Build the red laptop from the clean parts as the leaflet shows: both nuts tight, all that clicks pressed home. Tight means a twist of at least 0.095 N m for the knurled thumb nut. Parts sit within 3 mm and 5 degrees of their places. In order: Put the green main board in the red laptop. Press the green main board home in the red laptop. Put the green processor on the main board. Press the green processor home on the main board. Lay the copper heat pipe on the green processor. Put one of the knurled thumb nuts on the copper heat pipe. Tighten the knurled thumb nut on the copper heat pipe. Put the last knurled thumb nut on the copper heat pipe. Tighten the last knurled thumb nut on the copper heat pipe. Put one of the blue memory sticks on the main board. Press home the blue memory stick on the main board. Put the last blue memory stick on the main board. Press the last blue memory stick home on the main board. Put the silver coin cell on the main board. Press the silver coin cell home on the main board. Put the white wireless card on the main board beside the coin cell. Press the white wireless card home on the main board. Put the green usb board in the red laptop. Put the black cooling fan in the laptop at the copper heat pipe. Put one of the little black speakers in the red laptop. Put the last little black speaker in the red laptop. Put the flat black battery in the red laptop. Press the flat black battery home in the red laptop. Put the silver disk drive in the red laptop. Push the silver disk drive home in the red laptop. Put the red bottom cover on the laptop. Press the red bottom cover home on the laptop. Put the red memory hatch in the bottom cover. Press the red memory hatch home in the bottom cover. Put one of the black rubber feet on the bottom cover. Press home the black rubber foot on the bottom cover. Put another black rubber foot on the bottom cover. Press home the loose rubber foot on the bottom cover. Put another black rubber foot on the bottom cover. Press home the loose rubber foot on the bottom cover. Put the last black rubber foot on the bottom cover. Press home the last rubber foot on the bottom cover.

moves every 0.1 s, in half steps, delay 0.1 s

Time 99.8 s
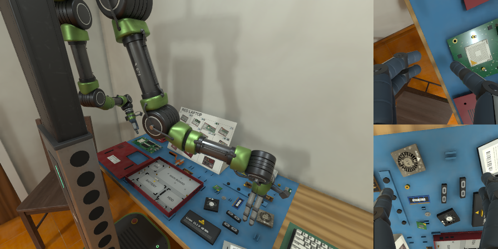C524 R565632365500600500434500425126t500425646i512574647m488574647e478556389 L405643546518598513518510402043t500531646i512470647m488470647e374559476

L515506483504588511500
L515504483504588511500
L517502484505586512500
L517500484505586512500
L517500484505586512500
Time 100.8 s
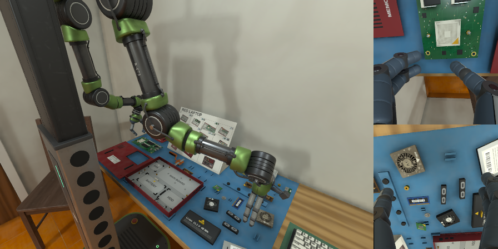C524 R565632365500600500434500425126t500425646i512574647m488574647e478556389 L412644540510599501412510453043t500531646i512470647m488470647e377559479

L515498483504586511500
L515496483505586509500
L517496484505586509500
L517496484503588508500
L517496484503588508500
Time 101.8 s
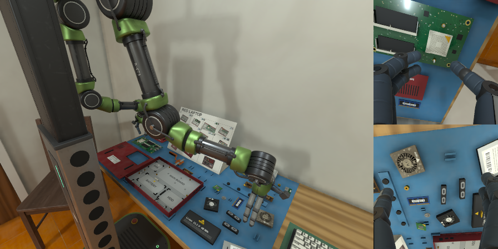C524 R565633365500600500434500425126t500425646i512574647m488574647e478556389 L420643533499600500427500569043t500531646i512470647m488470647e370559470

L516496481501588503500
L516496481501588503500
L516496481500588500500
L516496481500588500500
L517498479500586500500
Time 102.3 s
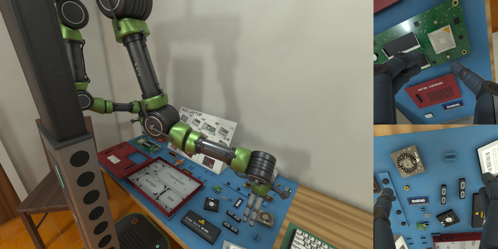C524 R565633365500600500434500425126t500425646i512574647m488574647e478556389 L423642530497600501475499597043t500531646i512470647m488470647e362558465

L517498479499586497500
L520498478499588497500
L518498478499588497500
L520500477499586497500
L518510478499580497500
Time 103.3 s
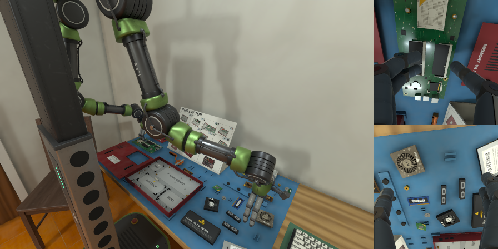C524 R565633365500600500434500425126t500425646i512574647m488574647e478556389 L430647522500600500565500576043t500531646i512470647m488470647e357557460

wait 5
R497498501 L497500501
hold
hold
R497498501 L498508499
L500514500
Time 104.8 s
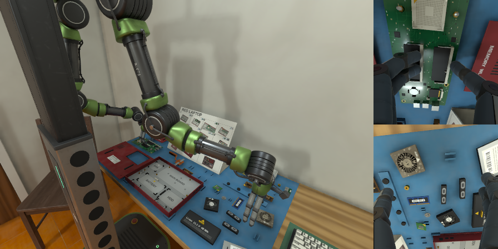C524 R565633366500600500434500425126t500425646i512574647m488574647e478556389 L431652522500600500566500575043t500531646i512470647m488470647e358557461

hold
L497502501
hold
Li500505500m500505500
hold
Li500501500m500501500
Lt500493499i500503499m500503499
hold
Li500504499m500504499
Lt500495499m500505499
Lt500495499i500505499
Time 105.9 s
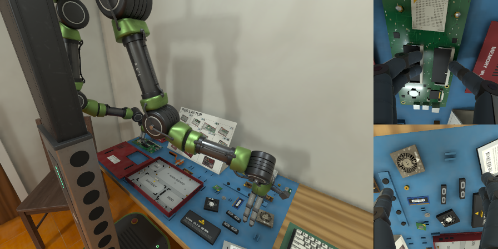C524 R565633365500600500434500425126t500425646i512574647m488574647e478556389 L431652522500600500566500575038t500527645i512472646m488472646e359557461

Lt500494499i500506499m500506499
Lt500494499i500506499m500506499
L497502501i500506499m500506499
L497494501t500493498i500506499m500506499
L498482499t500492498i500507499m500507499
L503458495i500508498m500508498
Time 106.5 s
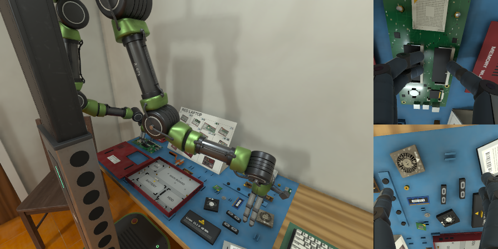C524 R565633366500600500434500425126t500425646i512574647m488574647e478556389 L430651522500600500566500575033t500525645i512475646m488475646e358557461

L508438484t500491497
L525434459t500490497i500509498m500509498
L541446431t500489496
L555466411t500488496i500510497m500510497
L562482401
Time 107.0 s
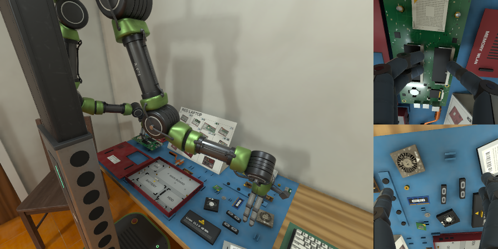C524 R565632365500600500434500425126t500425646i512574647m488574647e478556389 L435641515500600500566500575033t500524645i512475646m488475647e352556462

L566492399t500487496i500512497m500512497
L565498396t500486495i500513496m500513496
L565500396
L565498396t500484495i500514496m500514496
L565498396t500483494
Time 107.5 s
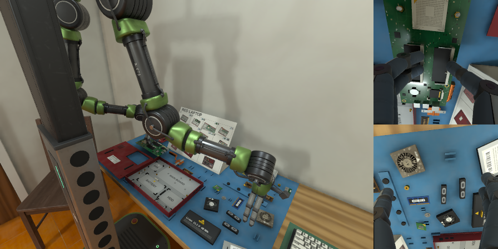C524 R565632366500600500434500425126t500425646i512574647m488574647e478556389 L449640494500600501566500575033t500524644i512475646m488475647e357558472

L565498396i500515495m500515495
L565498396t500482493i500516495m500516495
L563498395
L563498395
L563498395
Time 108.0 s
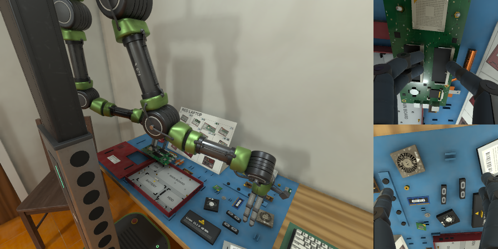C524 R565633365500600500434500425126t500425646i512574647m488574647e478556389 L464640471500600501566499575032t500524644i512475647m488475647e371559474

L563496395
L564496398
L564496398
L565498396
L563498395
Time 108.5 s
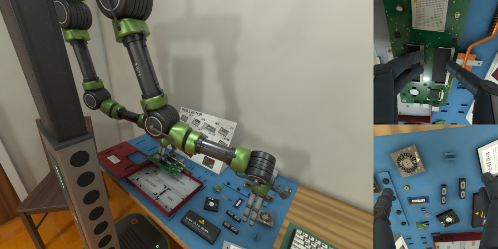C524 R565633365500600500434500425126t500425646i512574647m488574647e478556389 L477640450500600501566499575032t500524644i512475647m488475647e389558467

L562502397
L557510408
L548522421
L530528448
L514526471
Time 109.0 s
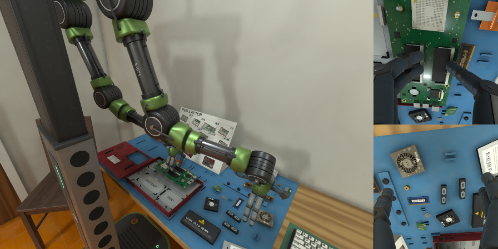C524 R565633365500600500434500425126t500425646i512574647m488574647e478556389 L488643433500600501566500575032t500524644i512475647m488475647e408551455

L502518492
hold
L497502501500502500500
hold
hold
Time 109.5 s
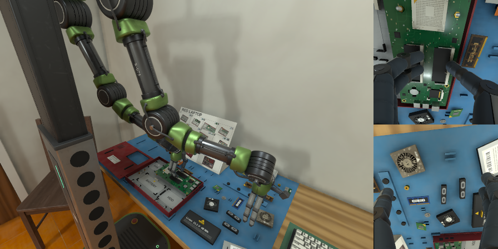C524 R565632366500600500434500425126t500425646i512574647m488574647e478556389 L490646431500600500566500575032t500524644i512475647m488475647e410550453

hold
L498500499496500500500
L497502501493500501500
L496506503
L496508503
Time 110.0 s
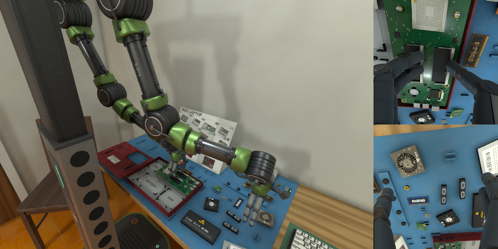C524 R565633365500600500434500425126t500425646i512574647m488574647e478556389 L490647431499600498566502575032t500524644i512475647m488475647e410550454

L497512501
L498510499
L498508499
L498504499
hold
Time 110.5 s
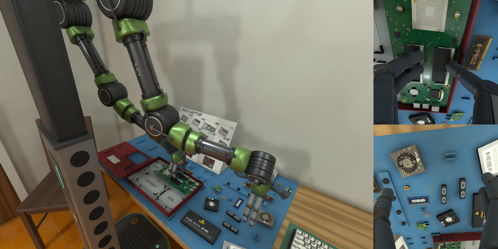C524 R565633365500600500434500425126t500425646i512574647m488574647e478556389 L490649431499600497566502575032t500524644i512474647m488475647e412549453

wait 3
Lt500487496i500512497m500511497
L498498499t500498500i500503499m500503499
Lt500505501i500497500m500497500
Lt500506501i500496500m500496500
Lt500507501
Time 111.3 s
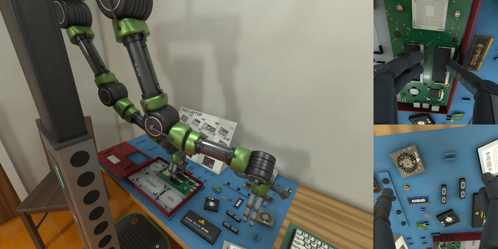C524 R565633365500600500434500425126t500425646i512574647m488574647e478556389 L490649431499600497566502575037t500527645i512473646m488473647e412549453

Lt500503500i500498500m500498500
hold
Lt500502500
L497492501t500503501
L494486499497500501500
L486486484493500505500
L476492468488500510500
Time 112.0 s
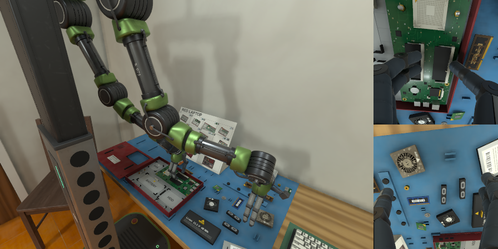C524 R565633365500600500434500425126t500425646i512574647m488574647e478556389 L489648431499600497566503575043t500531646i512471646m488471647e411550454

L469494454487502513500t500499500
L465496449486502515500
L466496447485500517500
L467498450483500516500
L476504463488500512500
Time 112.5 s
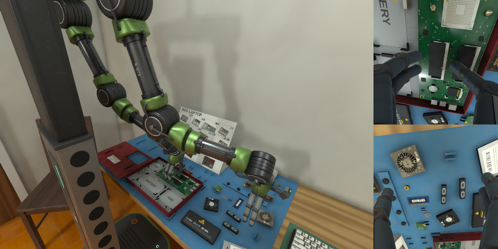C524 R565633365500600500434500425126t500425646i512574647m488574647e478556389 L483647421489599487566517574042t500530646i512471646m488471647e411549452

L485510481
L492516494
L496520498
L494524499
L494528499
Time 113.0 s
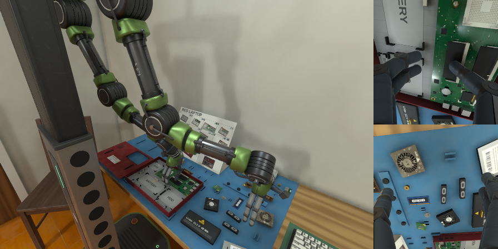C524 R565632366500600500434500425126t500425646i512574647m488574647e478556389 L482649418486598484565522573040t500528645i512471646m488471647e413548451

L492528498t500503501
L492526498t500505502
Lt500507503
L488522496t500508504
L488510496t500510504
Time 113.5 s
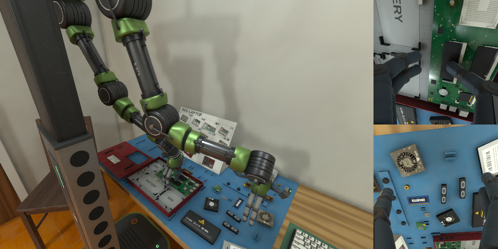C524 R565632366500600500434500425126t500425646i512574647m488574647e478556389 L482650418487598485565520573036t500524643i512471646m488471647e414547450

L488494496t500511504
L488480496t500512504
L491468500
L495468502t500508502
Lt500498499
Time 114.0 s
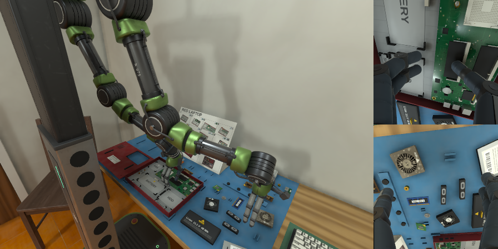C524 R566633365500600500434500425126t500425646i512574647m488574647e478556389 L481647417486598484565522573048t500536647i512471646m488471647e410550452

Lt500494498
hold
hold
hold
L498490499t500499500
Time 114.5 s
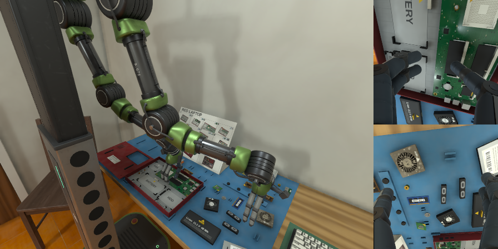C524 R565632365500600500434500425126t500425646i512574647m488574647e478556389 L481645418485597483565523573043t500531646i512471646m488471647e409550453

L497482501
L497478501
L497480501
L497486501
hold
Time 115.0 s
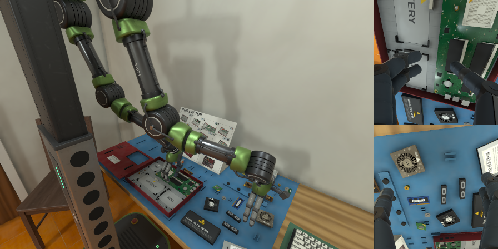C524 R565632366500600500434500425126t500425646i512574647m488574647e478556389 L481641418485597483565523573042t500530646i512471646m488471647e408551454

L498496499
hold
hold
hold
B500499500
B500493500
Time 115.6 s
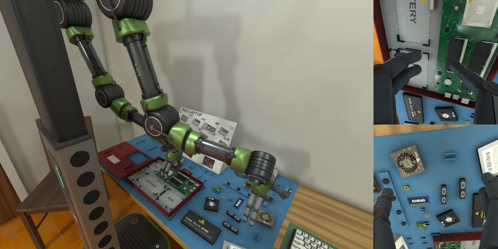C524 R566632365500600500434500425126t500425646i512574647m488574647e478556389 L481641418485597483565523573042t500530646i512471646m488471647e408551454

B499482500
B498469501
B498460501
B498454501
B498453501
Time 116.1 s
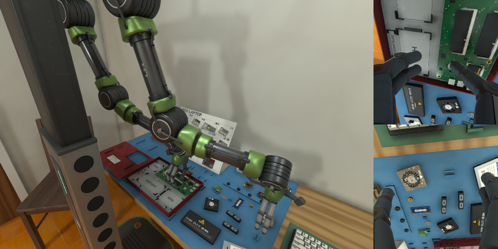C524 R577632354500600500434500425126t500425646i512574647m488574647e490556377 L493641406485597483565523573042t500530646i512471646m488471647e420551442

B498457501
B499466500
B499477500
B500489500
hold
